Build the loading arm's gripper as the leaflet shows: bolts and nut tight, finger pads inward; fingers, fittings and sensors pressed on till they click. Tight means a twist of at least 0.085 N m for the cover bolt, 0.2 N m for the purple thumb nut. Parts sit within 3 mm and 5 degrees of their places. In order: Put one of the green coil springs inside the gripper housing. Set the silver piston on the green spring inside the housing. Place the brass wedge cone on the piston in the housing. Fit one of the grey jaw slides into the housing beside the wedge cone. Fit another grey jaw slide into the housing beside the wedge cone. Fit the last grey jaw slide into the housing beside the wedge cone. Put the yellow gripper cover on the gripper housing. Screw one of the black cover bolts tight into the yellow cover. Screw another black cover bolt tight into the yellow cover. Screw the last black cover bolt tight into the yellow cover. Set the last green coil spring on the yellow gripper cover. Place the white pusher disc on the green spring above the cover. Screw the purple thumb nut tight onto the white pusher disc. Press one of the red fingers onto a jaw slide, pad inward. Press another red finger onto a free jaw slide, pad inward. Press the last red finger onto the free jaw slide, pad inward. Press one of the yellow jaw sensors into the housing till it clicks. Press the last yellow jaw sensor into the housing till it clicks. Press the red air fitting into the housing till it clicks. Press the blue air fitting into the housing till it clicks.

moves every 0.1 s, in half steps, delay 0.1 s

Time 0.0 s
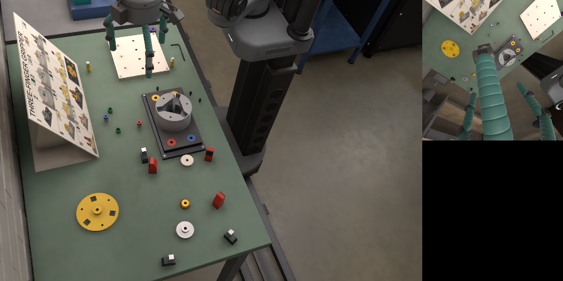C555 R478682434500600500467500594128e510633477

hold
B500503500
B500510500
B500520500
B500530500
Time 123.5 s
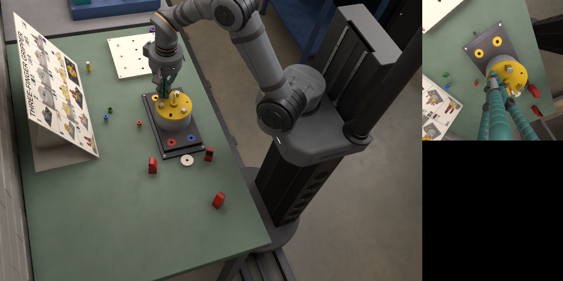C555 R492755466500600500595500531007e531645441

R500500500500618500500
R500500500500620500500
R500500500500620500500
R500500500500620500500
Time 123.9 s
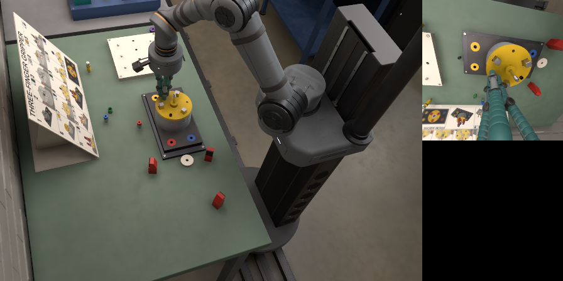C555 R492755466500600500583500445007e531645441

R500500500500618500500
R500500500500618500500
R500500500500620500500
R500500500500620500500
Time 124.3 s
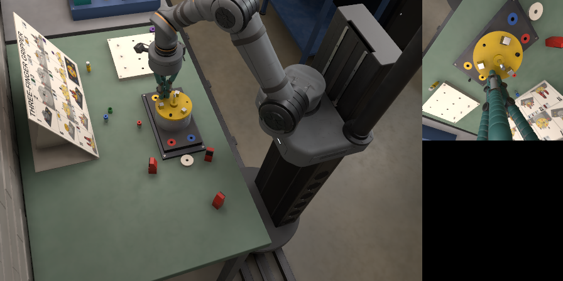C555 R492755466500600500521500402007e531645440

R500500500500612500514
R500500500500572500509e513516494
hold
hold
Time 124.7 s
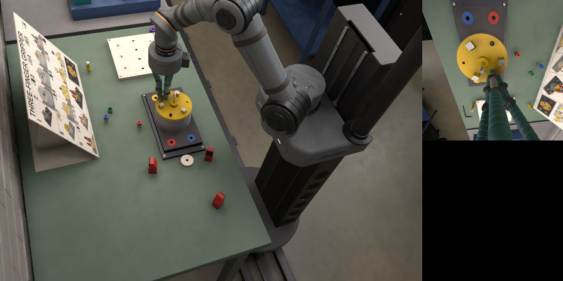C555 R492755466500600500447500415016e533648440

R500502500500492500500
R500502500500450500500
R500500500500404500500
R500498500500384500500
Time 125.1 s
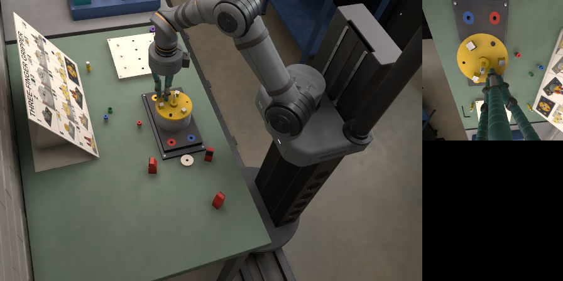C555 R492755466500600500460500408016e533648440

R500500500500380500500
R500500500501378502500
R500500500501380502500
R500500500500382500500e498500501
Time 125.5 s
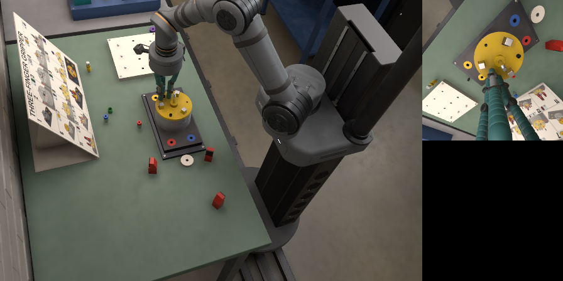C555 R492755466500600500546500411016e532646440

R500500500500382500500
R500500500500380500500
R500500500500380500500
R500500500500378500500
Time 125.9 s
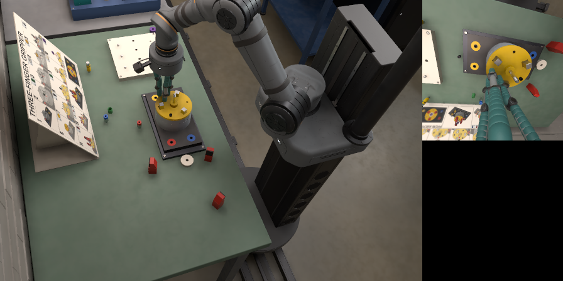C555 R493755466500600500600500491016e531645440

R500500500500380500500e499500503
R500500500500380500500
R500500500500380500500
R500500500500380500500
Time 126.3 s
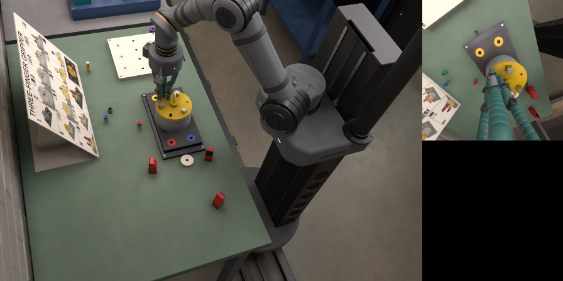C555 R493755466500600500576500565016e531645440

R500500500500380500500
R500500500500382500500
R500500500500380500500e499500498
R498500501500380500500
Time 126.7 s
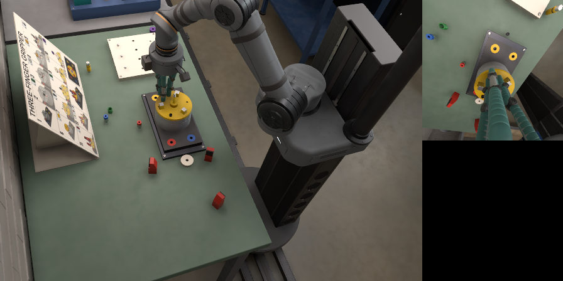C555 R493755466500600500497500600016e530644441

R500500500500380500500
R500500500501382502500
R500500500501380502500
R500500500502380499500
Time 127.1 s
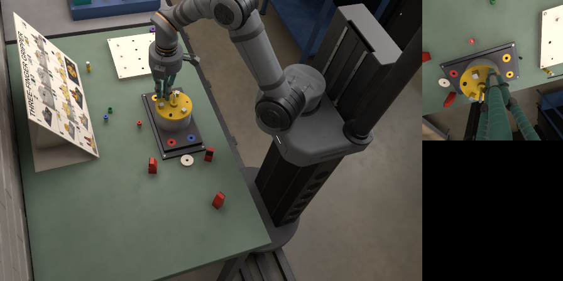C555 R492755466500600500420500560016e530643441

R500500500502380499500e496500500
R500500500500382500500
R502500499500388500500
R500500500500430500500
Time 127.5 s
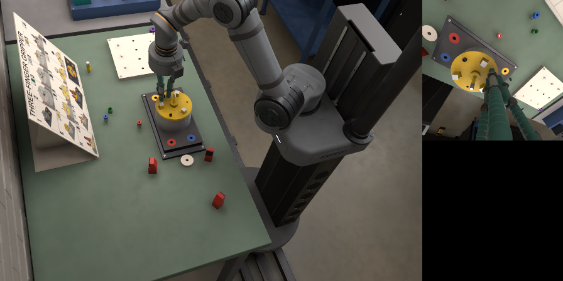C555 R492755466500600500406500465016e529642442

R498500501500476500500
R500500500
hold
R500500500500500500483
R500500500
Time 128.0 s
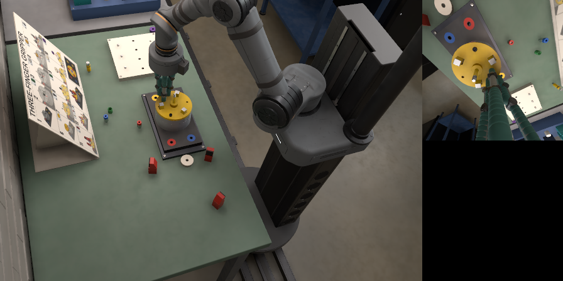C555 R492755466500600500415500447016e529642442

hold
hold
hold
hold
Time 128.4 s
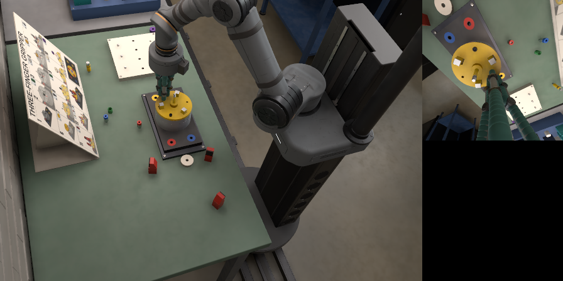C555 R492755466500600500415500447009e529642442

R500500500500508500500
R500500500500550500500
R500500500500594500500
R500500500500614500500e506508494
